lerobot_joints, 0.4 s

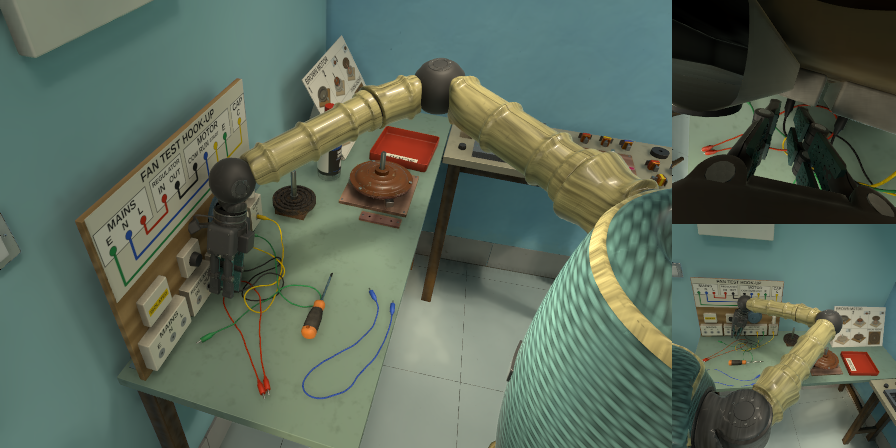R joints 95 35 77 98 -79 -65 50, 763 -21 70, -1 28 -96, 18 -94 -27, 20. Torso joints 528. Camera 234 492 835, 36 -67 -65, -87 -49 2
{"j1.pos": 95.1, "j2.pos": 34.7, "j3.pos": 76.6, "j4.pos": 98.4, "j5.pos": -78.9, "j6.pos": -65.0, "j7.pos": 49.6, "grip.pos": 18, "t1.pos": 527.8}

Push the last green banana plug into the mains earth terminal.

{"j1.pos": 97.2, "j2.pos": 34.9, "j3.pos": 77.6, "j4.pos": 102.1, "j5.pos": -81.7, "j6.pos": -66.0, "j7.pos": 47.7, "grip.pos": 25, "t1.pos": 527.4}
